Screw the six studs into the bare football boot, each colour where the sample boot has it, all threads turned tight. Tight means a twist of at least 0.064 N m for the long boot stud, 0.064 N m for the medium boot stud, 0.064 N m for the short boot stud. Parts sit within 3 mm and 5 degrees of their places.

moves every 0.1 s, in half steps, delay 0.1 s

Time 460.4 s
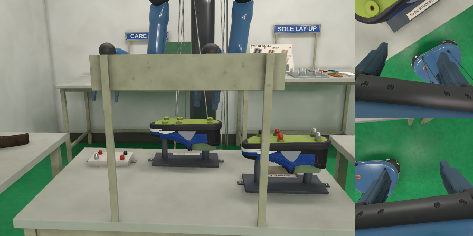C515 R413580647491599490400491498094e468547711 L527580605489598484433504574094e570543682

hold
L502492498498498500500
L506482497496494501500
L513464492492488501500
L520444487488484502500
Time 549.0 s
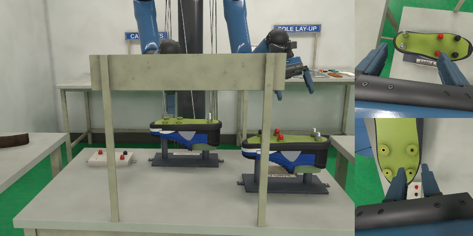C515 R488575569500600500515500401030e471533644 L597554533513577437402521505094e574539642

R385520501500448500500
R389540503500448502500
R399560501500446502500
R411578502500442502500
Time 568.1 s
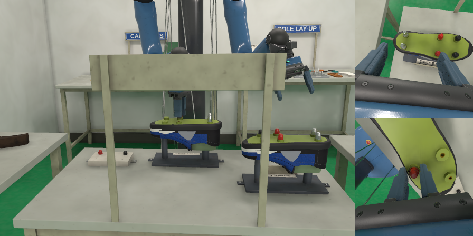C515 R501583584500600500465500406025e472539657 L597554533514577437402521505094e574539642

R500498500500394500500
R500498500500394500500
R500498502500394500500
R500500502500394500500
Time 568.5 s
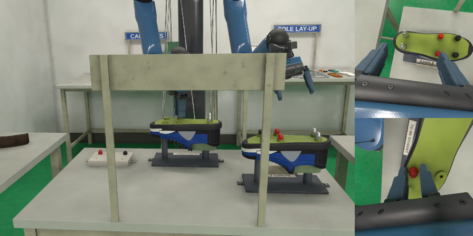C515 R501583583500600500543500410025e472539657 L597554533514577437402521505094e574539642

R500500500500394500500
R500500500500394500500
R500500500500394500500
R498500500500394500500
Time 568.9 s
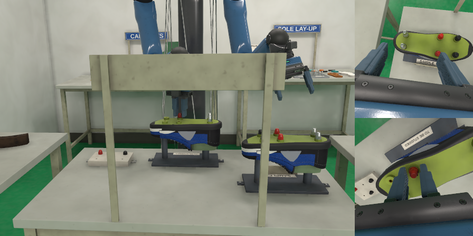C515 R501583583500600500595500469025e472540657 L597554533514577437402521505094e574539642

R498498500502394502500
R500498502500394502500
R502500500500394500500
R500500500500394500500
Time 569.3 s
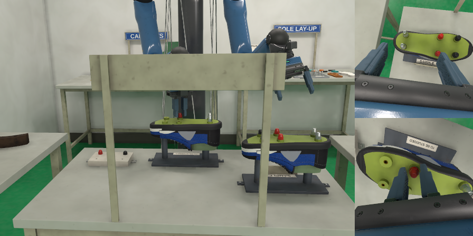C515 R501583584500600500588500547025e472539657 L597554533514577437402521505094e574539642

R500498500500394500500
R500500500500394500500
R500500500500396500500
R500500502500396500500
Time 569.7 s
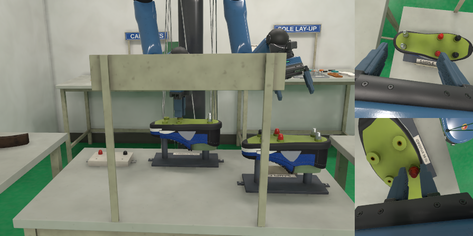C515 R501583583500600500527500596025e472539657 L597554533514577437402521505094e574539642

R500498502500394500500
R500498500500394500500
R500500500500394500500
R500500500500394500500
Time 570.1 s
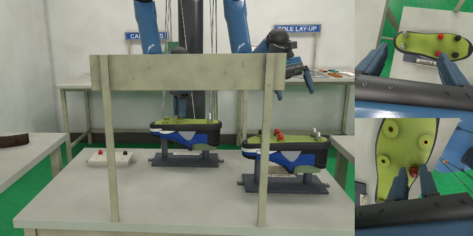C515 R501583584500600500450500586025e472539657 L597554533514577437402521505094e574539642

R498500500500402500500
R498500500500438500500
R500500502500478500500
hold
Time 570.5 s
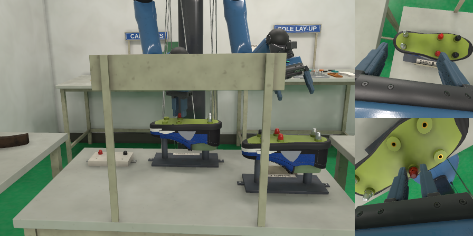C515 R500583583500600500411500545025e472539657 L597554533514577437402521505094e574539642

R500498500
hold
hold
R500500500500500500484
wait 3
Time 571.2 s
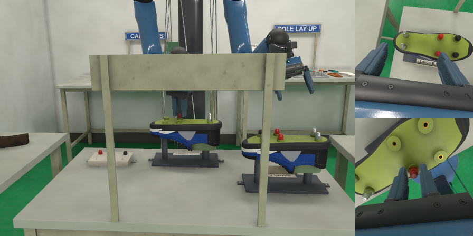C515 R501583583500600500411500545025e472539657 L597554533514577437402521505094e574539642

hold
hold
R500500500500524500494
R500500500500568500500
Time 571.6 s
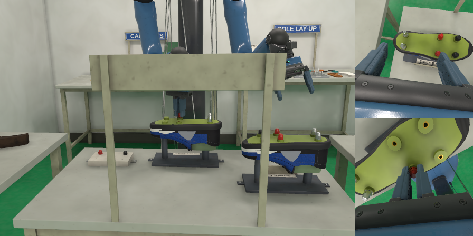C515 R501583583500600500412500547014e472539657 L597554533514577437402521505094e574539642

R500500500500596500500
R500500500500604500500
R500500500500606500500
R500500500500606500500
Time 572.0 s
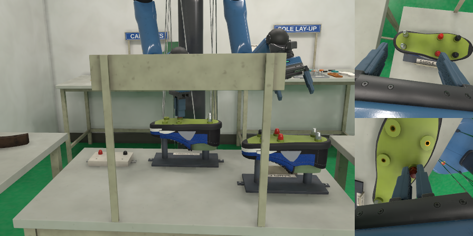C515 R501583583500600500464500593014e472539657 L597554533514577437402521505094e574539642

R500500500500606500500
R500500500500606500500
R500500500500606500500
R500500500500606500500
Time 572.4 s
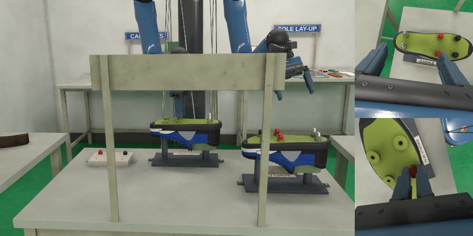C515 R501583584500600500542500591014e472539657 L597554533514577437402521505094e574539642

R500500500500606500500
R500500500500606500500
R500500500500606500500
R500500500500606500500
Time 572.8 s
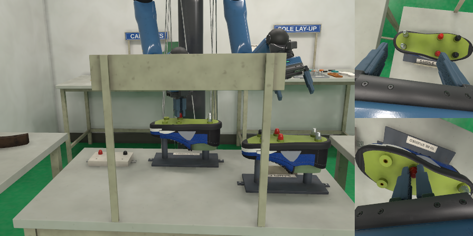C515 R501583584500600500595500533014e472539657 L597554533514577437402521505094e574539642

R500500500500606500500
R500500500500606500500
R500500500500606500500
R500500500500606500500
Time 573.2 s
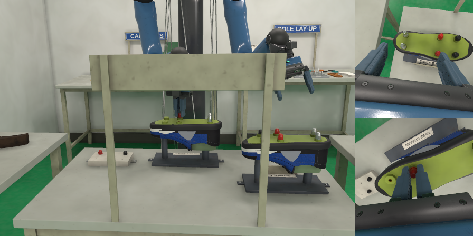C515 R501583584500600500589500454014e472539657 L597554533514577437402521505094e574539642

R500500500500606500500
R500500500500606500500
R500500500500606500500
R500500500500606500500
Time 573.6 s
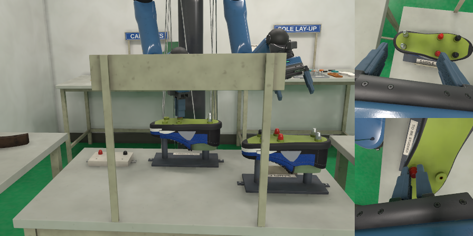C515 R501583584500600500529500404014e472539657 L597554533514577437402521505094e574539642

R500500500500606500500
R500500500500606500500
R500500500500606502500
R500500500500606502500
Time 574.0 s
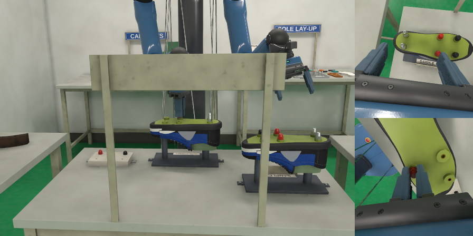C515 R501583583500600500451501413014e472539656 L597554533514577437402521505094e574539642

R500500500498582500500
R500500500498538500500
R500500500500510500500
hold
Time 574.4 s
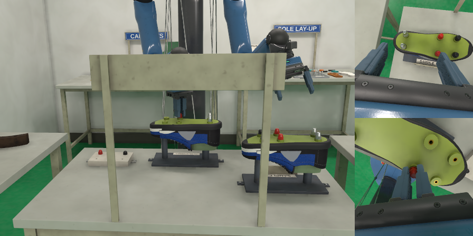C515 R501583583500600500417500445014e472539657 L597554533514577437402521505094e574539642

hold
R500500500500500500511
hold
hold
hold
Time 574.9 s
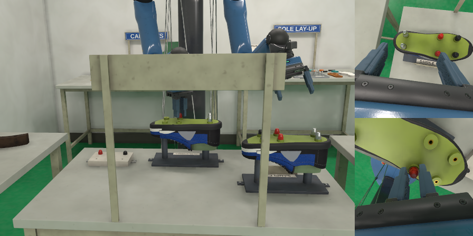C515 R501583583500600500416500445025e472539656 L597554533514577437402521505094e574539642

R500500500500476500500
R500500500500432500500
R500498500500404500500
R500498502500396500500
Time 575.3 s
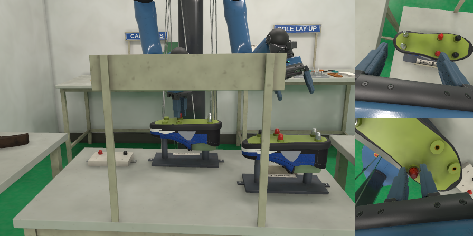C515 R501583583500600500439500421025e472539656 L597554533514577437402521505094e574539642

R500498502500394500500
R498500500500394500500
R498500500500394500500
R500500500500394500500
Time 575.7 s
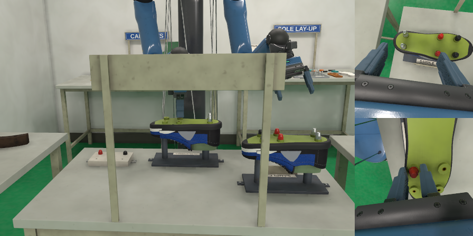C515 R500583583500600500515500401025e472539657 L597554533514577437402521505094e574539642

R500500500500394500500
R500500500500394500500
R500498502502394500500
R500498502502394500500
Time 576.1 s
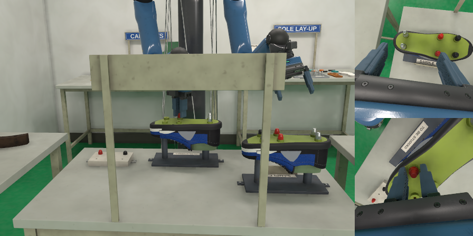C515 R500583583500600500581500442025e472539657 L597554533514577437402521505094e574539642

R500500500500394500500
R500500500500394500500
R500500500500394500500
R500498500500394500500
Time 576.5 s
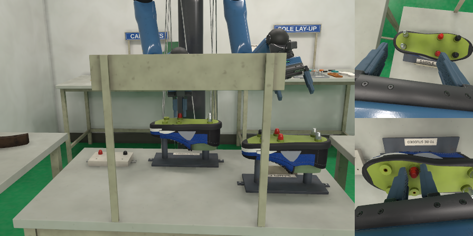C515 R501583584500600500598500519025e472539657 L597554533514577437402521505094e574539642

R500500500500394500500
R500500500500394500500
R500500500500394500500
R500498500500394500500
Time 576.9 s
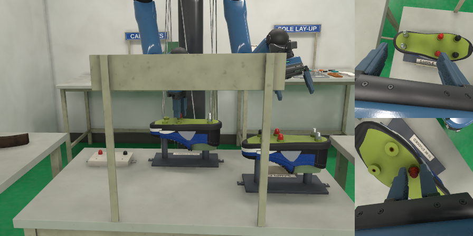C515 R501583583500600500554500584025e472539657 L597554533514577437402521505094e574539642

R500498500500394500500
R500498502500394500500
R500500502500394500500
R500500500500396500500
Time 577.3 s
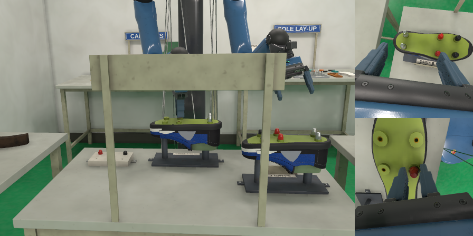C515 R501583584500600500477500597025e472539657 L597554533514577437402521505094e574539642

R500500500500396500500
R500500500500394500500
R498500500500418500500
R500498500500460500500
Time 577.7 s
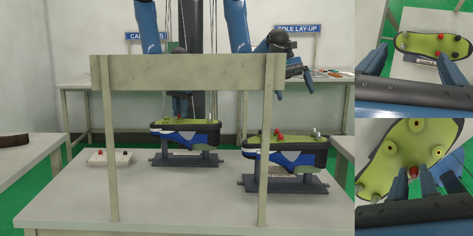C515 R501583583500600500415500553025e472539657 L597554533514577437402521505094e574539642

hold
hold
hold
R498500500500500500484
hold
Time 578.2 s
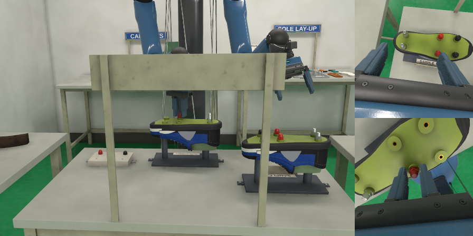C515 R501583583500600500410500545025e472539656 L597554533514577437402521505094e574539642

R500500502
hold
hold
hold
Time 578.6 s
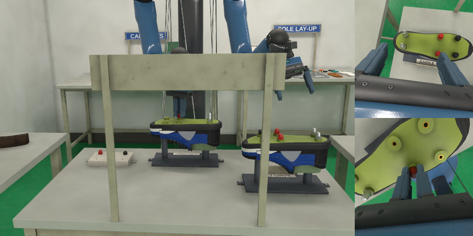C515 R501583583500600500410500544015e472539657 L597554533514577437402521505094e574539642

R500500500500524500500
R500500500500568500494
R500500500500596500500
R500500500500604500500
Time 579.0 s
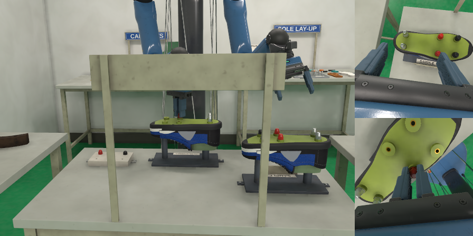C515 R501583583500600500430500572014e472539656 L597554533514577437402521505094e574539642

R500500500500606500500
R500500500498606500500
R500500500498606500500
R500500500500606500500
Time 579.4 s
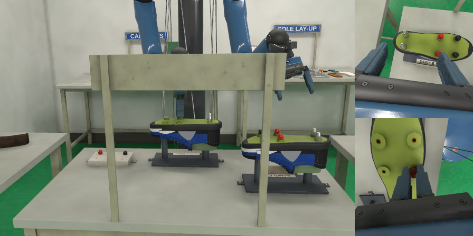C515 R501583584500600500503500600014e472539657 L597554533514577437402521505094e574539642

R500500500500606500500
R500500500500606500500
R500500500500606500500
R500500500500606500500
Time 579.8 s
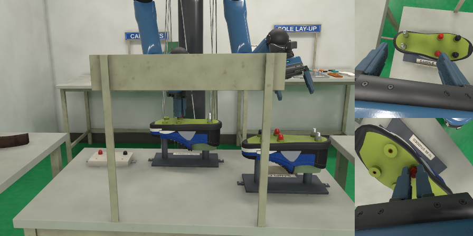C515 R501583584500600500574500567014e472539657 L597554533514577437402521505094e574539642

R500500500500606500500
R500500500500606500500
R498500500500606500500
R498500500500606500500
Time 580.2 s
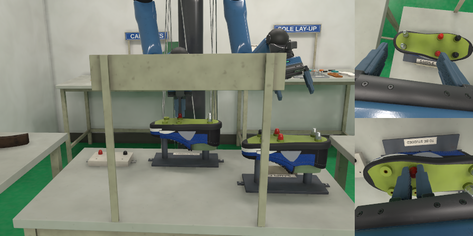C515 R501583584500600500600500493014e472539657 L597554533514577437402521505094e574539642

R498500500500606500500
R500500500500606500500
R500500500500606502500
R498500500500606500500
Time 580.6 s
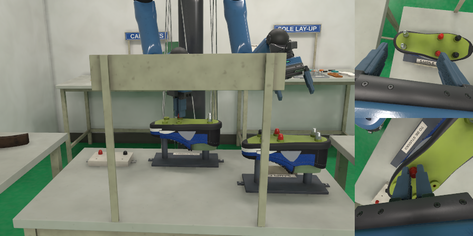C515 R501583584500600500564500423014e472539657 L597554533514577437402521505094e574539642

R498500500498606500500
R498500500500606502500
R498500500500606500500
R498500500498606500500
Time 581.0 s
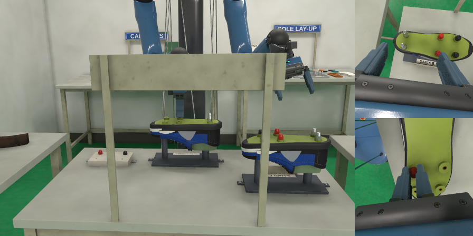C515 R501583584500600500489500401014e472539657 L597554533514577437402521505094e574539642

R498500500500606500500
R498500500500606500500
R498500500500582502500
R498500500500540502500
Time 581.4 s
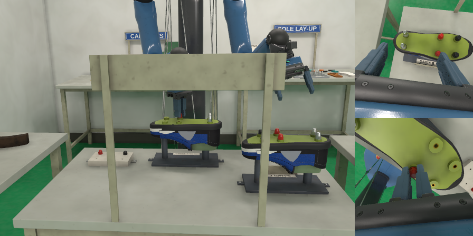C515 R501583583500600500422500437014e472539657 L597554533514577437402521505094e574539642

hold
hold
R498500500500500500511
hold
hold
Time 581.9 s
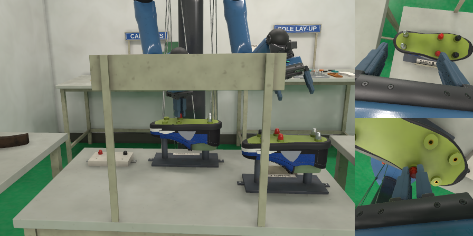C515 R501583583500600500416500445014e472539657 L597554533514577437402521505094e574539642

hold
R500500502500492500500
R502500502500452500500
R502498500500412500500
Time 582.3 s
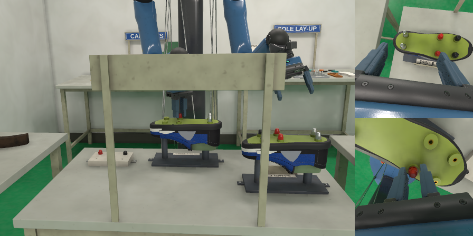C515 R500583584500600500420500439025e472539657 L597554533514577437402521505094e574539642

R500498500500394500500
R500500500500390500500
R500500500500390500500
R500498500500390500500
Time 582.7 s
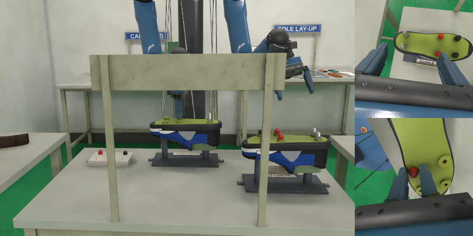C515 R500583584500600500488500401025e472539657 L597554533514577437402521505094e574539642

R500498500500390500500
R500500502500390500500
R500500502500390500500
R500500500502390500500
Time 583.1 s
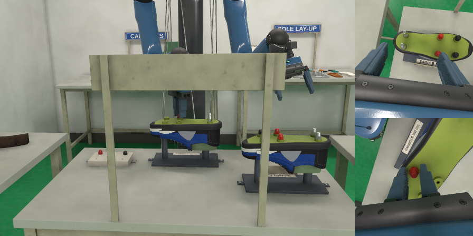C515 R500583584500600500565500424025e472540657 L597554533514577437402521505094e574539642

R500500500502388500500
R500498500500390500500
R500498500500390500500
R500500500500390500500
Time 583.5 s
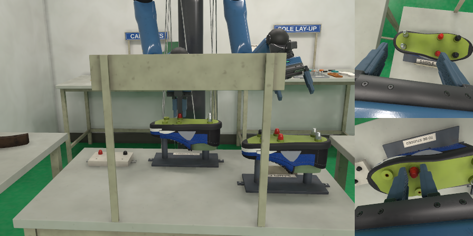C515 R501583584500600500600500498025e472539657 L597554533514577437402521505094e574539642

R500500500500390500500
R498500502500390500500
R498500500500390500500
R500500500500390500500
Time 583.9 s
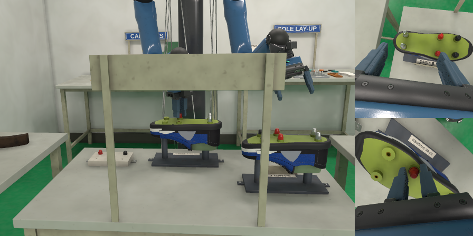C515 R500583584500600500568500573025e472540657 L597554533514577437402521505094e574539642

R500498500500390500500
R500498500500398500500
R500500500500436500500
hold
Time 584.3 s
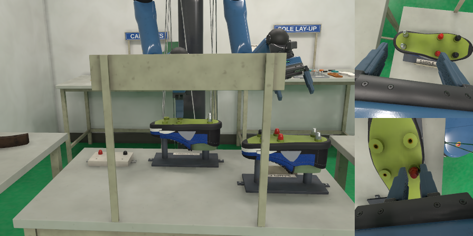C515 R500583583500600500499500600025e472539657 L597554533514577437402521505094e574539642

R500500502500496500500
hold
hold
R500498500500502500484
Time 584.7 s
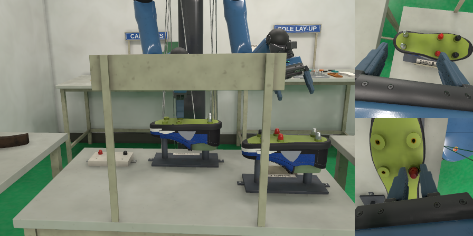C515 R500583584500600500494500600025e472540657 L597554533514577437402521505094e574539642

hold
hold
hold
hold
